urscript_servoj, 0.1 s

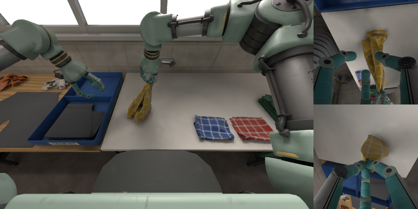R joints 116 9 -106 88 127 -84 -53, 543 36 1113, 25 10 -96, -87 45 -18, 1, tips 0 -8 148, 7 4 148, -8 4 149. L joints 98 61 -83 101 143 -106 -79, 483 289 1100, 6 -34 -94, 91 41 -9, 42, tips 0 29 146, 25 -15 147, -25 -14 147. Torso joints 399. Base. Head 0 49. Camera 105 3 1431, 66 0 -75, 0 -100 0
servoj([2.0228, 0.1609, -1.8454, 1.5394, 2.2239, -1.4697, -0.9213]) # right
rq_move(254) # right
set_thumb([0.000, -0.008, 0.148]) # right
set_index([0.007, 0.004, 0.148]) # right
set_middle([-0.008, 0.004, 0.149]) # right
servoj([1.7149, 1.0666, -1.4430, 1.7636, 2.4924, -1.8474, -1.3803]) # left
rq_move(179) # left
set_thumb([0.000, 0.029, 0.146]) # left
set_index([0.025, -0.015, 0.147]) # left
set_middle([-0.025, -0.014, 0.147]) # left
set_torso([0.399])
set_base([0.000, 0.000, 0.0000])
set_head([-0.0001, 0.8490])

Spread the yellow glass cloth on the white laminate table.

servoj([2.0788, 0.2007, -1.8185, 1.5589, 2.2335, -1.4904, -0.9243]) # right
rq_move(180) # right
set_thumb([0.000, 0.021, 0.128]) # right
set_index([-0.029, -0.016, 0.116]) # right
set_middle([0.028, -0.016, 0.116]) # right
set_base([0.000, 0.000, 0.0003])
